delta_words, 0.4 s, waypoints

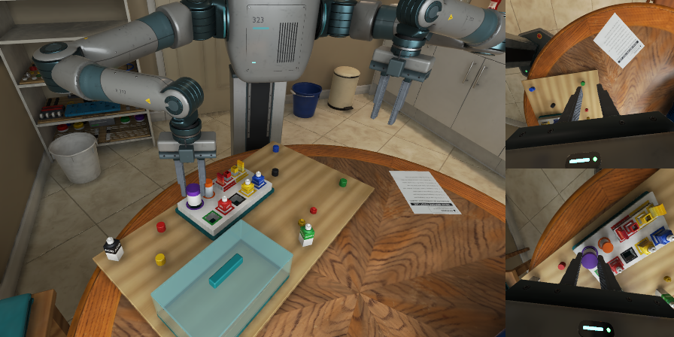R -139 532 587, 0 100 0, 100 0 8, 37. L 360 372 719, 0 100 0, 76 0 -65, 36. Camera 1382, 2 61 79, 100 -3 0

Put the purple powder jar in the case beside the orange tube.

R down 4 near 1 tipnear 1 tipright 1 close 10 L right 0 ccw 1
